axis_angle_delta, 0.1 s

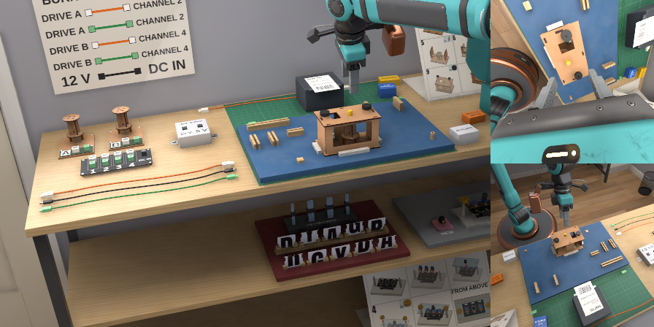R 495 394 206, 26 0 -97, 93 26 25, 60. Camera -995 382 808, 86 17 -48, 15 -99 -8

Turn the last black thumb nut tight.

done
